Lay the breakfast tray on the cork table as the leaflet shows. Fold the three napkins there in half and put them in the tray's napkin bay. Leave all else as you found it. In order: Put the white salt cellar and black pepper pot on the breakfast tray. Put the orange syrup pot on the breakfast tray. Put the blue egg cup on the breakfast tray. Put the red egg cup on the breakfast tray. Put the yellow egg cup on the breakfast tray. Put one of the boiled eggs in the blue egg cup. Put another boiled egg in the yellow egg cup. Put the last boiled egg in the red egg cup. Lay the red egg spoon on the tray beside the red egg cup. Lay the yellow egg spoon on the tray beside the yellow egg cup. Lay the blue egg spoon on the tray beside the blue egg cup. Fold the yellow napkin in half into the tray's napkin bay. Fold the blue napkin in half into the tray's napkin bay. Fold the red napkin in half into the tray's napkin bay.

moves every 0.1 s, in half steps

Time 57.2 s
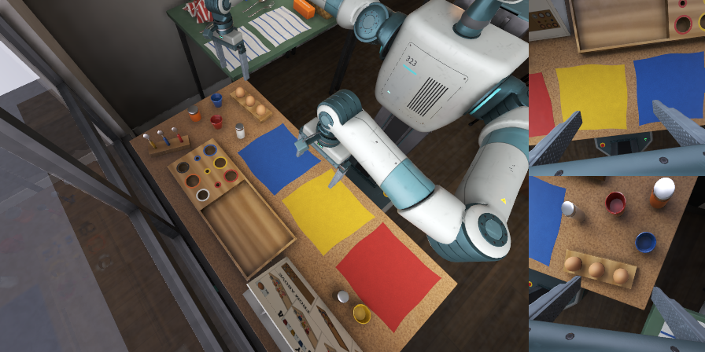C565 R473682458510599491425514565128e523620528 L544663337500600500436500577128e602613277

R515536423495476496500e456572456
R512530417496474498500e453560448
R513524412496472501500e453554442
R513516412498472504500e451544436
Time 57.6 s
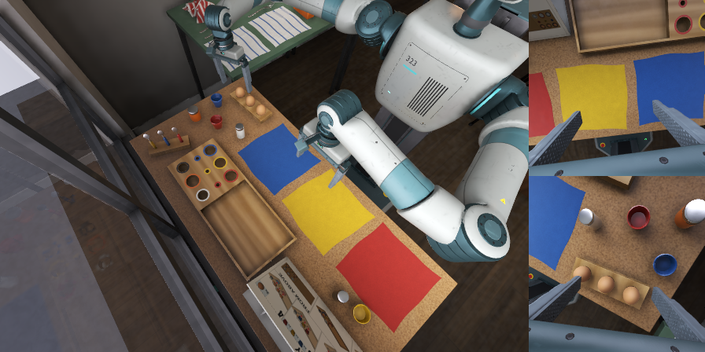C565 R475688445513599490417517553128e515630521 L544663337500600500436500577128e602613277

R512508410498472504500e451534432
R510502412499470506500e451526429
R510496414500470507500e451516426
R510490417502472509500e454506427
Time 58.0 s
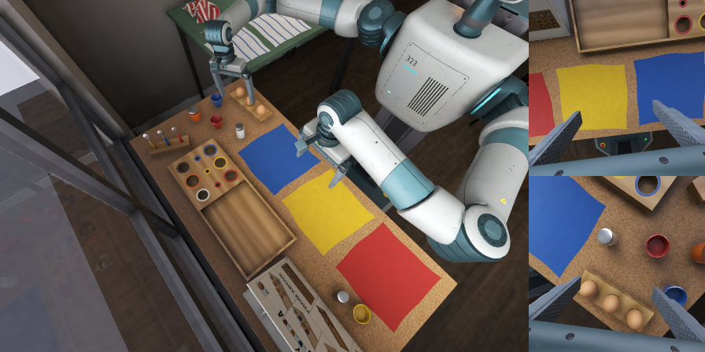C565 R476689430512599492409515538128e508635510 L544663337500600500436500577128e602613277

R509486423503474510500e458498432
R507482427503474510500e461494432
R507480434506476511500e464488437
R507478440504478509500e468488439
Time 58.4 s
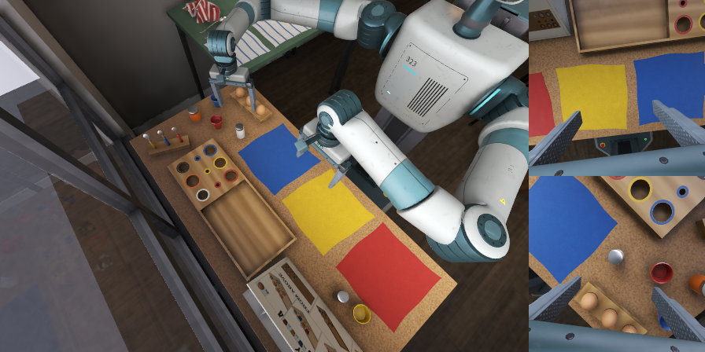C565 R477687418508600495403509524128e501634499 L544663337500600500436500577128e602613278

R506478448504480509500e473488445
R504480456504482509500e477486450
R505482464504486509500e481486459
R503482470503488508500e486488468
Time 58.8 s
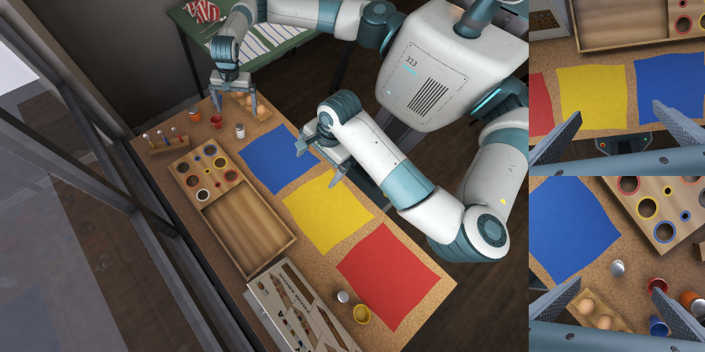C565 R478684410503600499401503513128e497632491 L544663337500600500436500577128e602613278

R503484478502492506500e488488471
R503490485501494504500
R503492490
hold
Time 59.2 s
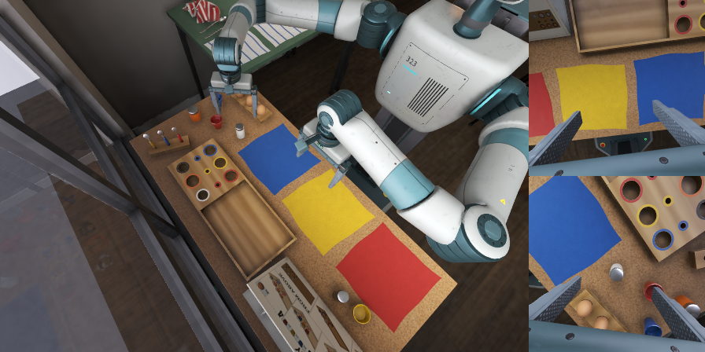C565 R478683407500600500400500509128e496630488 L544663337500600500436500577128e602613278

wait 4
R504496499
hold
R506496501
hold
hold
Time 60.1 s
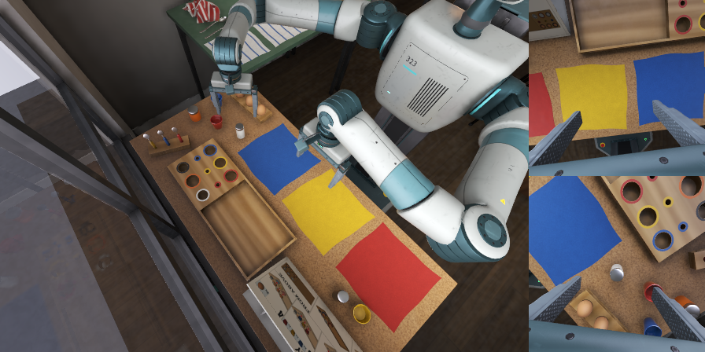C565 R478682406500600500400500509128e496630488 L544663337500600500436500577128e602613278

hold
L505498496500498500460e505494496
L507500492500496500460e508482497
L509500486500492500460e514476492
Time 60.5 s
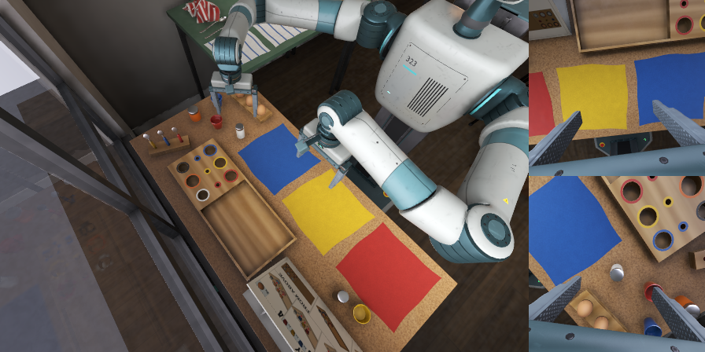C565 R478682407500600500400500509128e496630488 L544663336500600500435500576128e603612277

L511502479500490500500e519478488
L513502470501484502500
L515504461500480500461
L520504450500474500500
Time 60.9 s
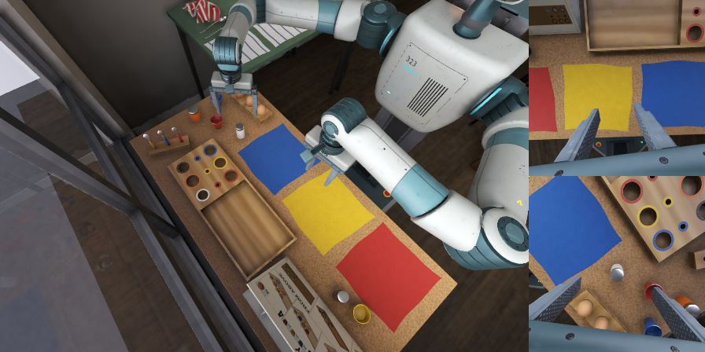C565 R478682407500600500400500509128e496630488 L546664331500600500428500570062e607609274

L522506443500470500500
L527506434500466500500
L530508427500462500500
L532508420500458500500
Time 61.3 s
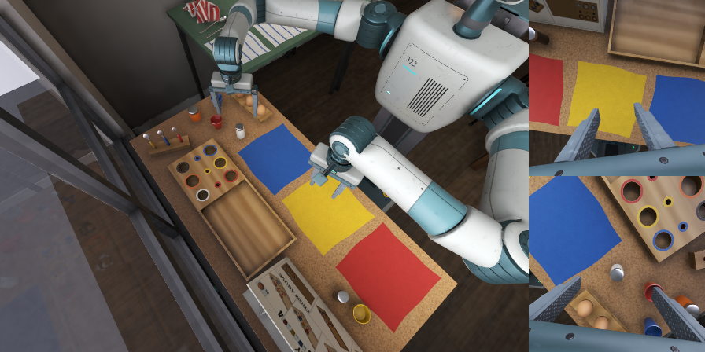C565 R478682407500600500400500509128e496630488 L549666320500600500416500554062e615610269

L532510417500456500500
L532510417498456501500
L534510416498456501500
L533510415498456501500
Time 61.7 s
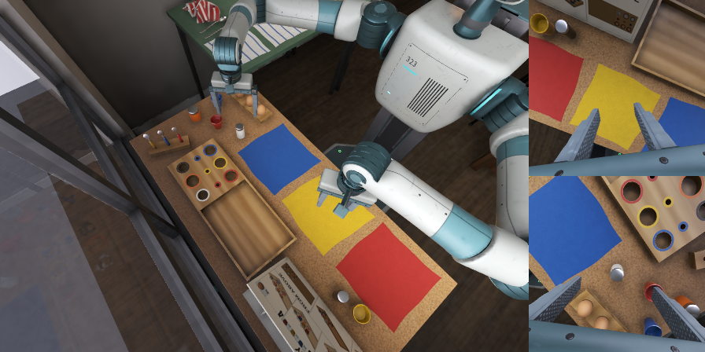C565 R478682407500600500400500509128e496630488 L554667306500600500405500531062e625612262

L533510415500456500500
L533510415500456500500
L534510416500456500500e554504479
L534510416500454500500
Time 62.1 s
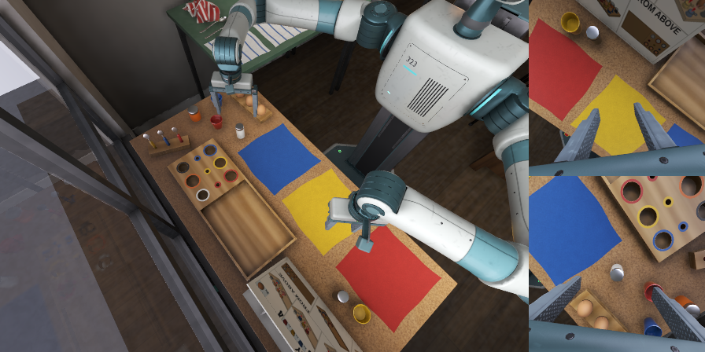C565 R478682406500600500400500509128e496630488 L559669291500600500400500505062e636613258

L531510416500454500500
L529510420500454500500
L526512425500456500500
L523516427498456501500
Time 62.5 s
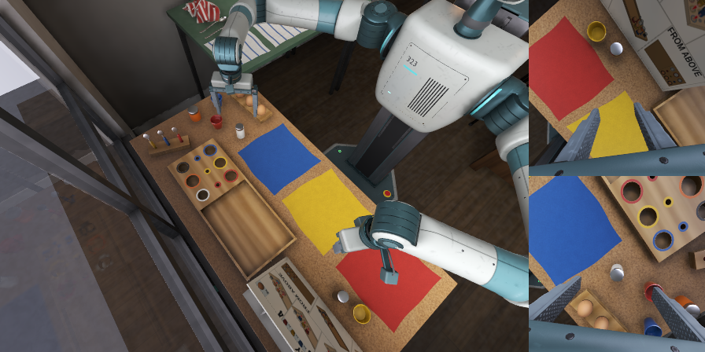C565 R478682406500600500400500509128e496630488 L564671278500600501402500479062e644614255

L520522427498458501500
L517534417498460501500
L514544406500462500500
L510552407500464500500
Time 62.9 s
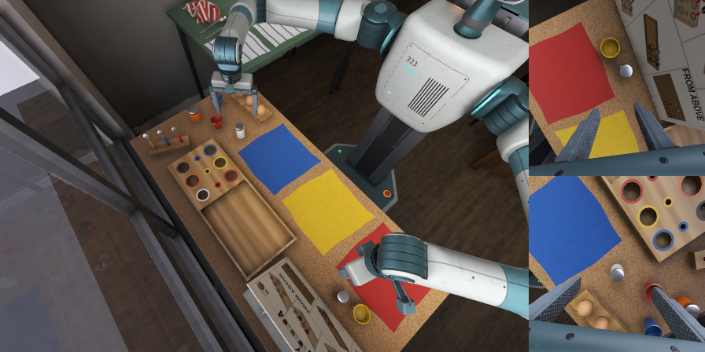C565 R478682407500600500400500509128e496630488 L566678264500600501410500457062e650617253

L507554414500468500500
L503550428497470500500
L501544439497474500500
L500534450498478501500
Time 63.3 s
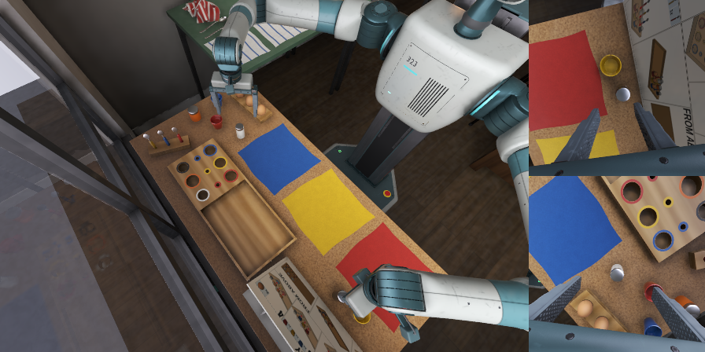C565 R478682406500600500400500509128e496630488 L566686252500600500419500442062e651622253

L500528460498484501500
L499520473498488501500
L499512483498492501500
L501504492
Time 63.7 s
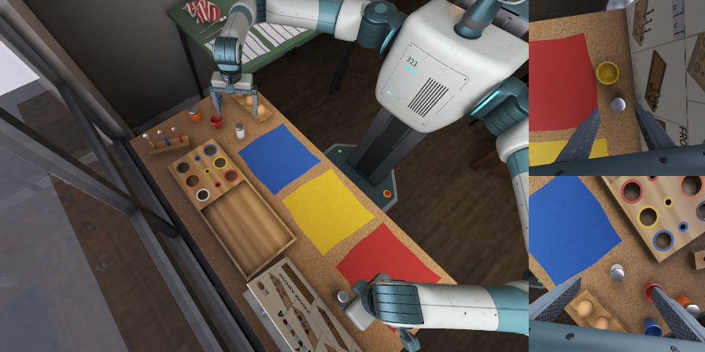C565 R478682406500600500400500509128e496630488 L566689247500600500423500437062e651624253

hold
hold
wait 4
L504496502
hold
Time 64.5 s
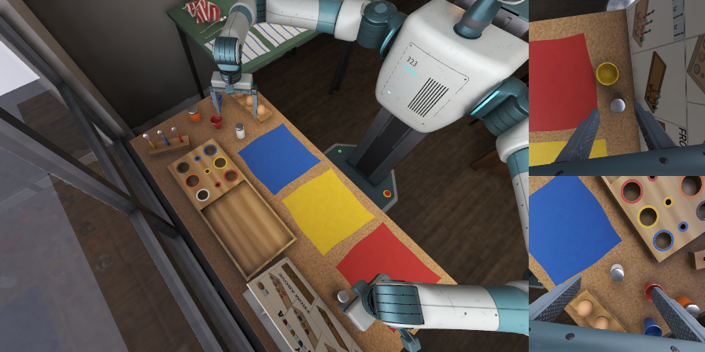C565 R478682406500600500400500509128e496630488 L566690247500600500423500436062e651624253

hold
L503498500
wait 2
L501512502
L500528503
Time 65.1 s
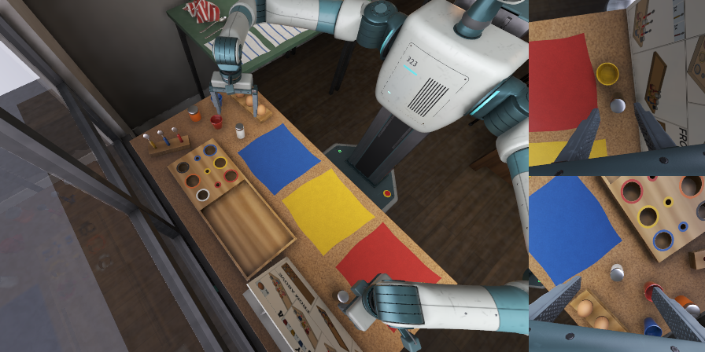C565 R478682406500600500400500509128e496630488 L566690247500600500423500436062e652624253

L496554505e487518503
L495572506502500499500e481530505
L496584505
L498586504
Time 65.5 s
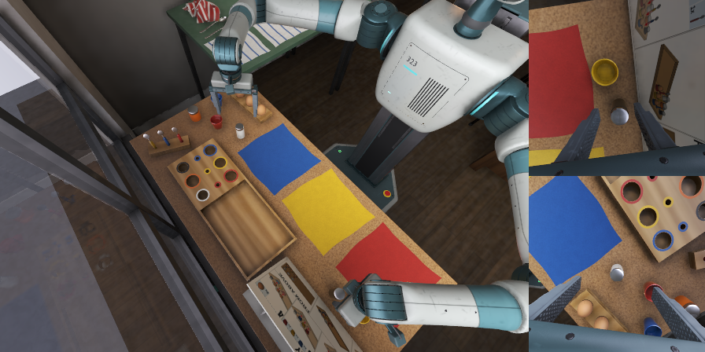C565 R478682406500600500400500509128e496630488 L565700248500600501423501436062e650628253

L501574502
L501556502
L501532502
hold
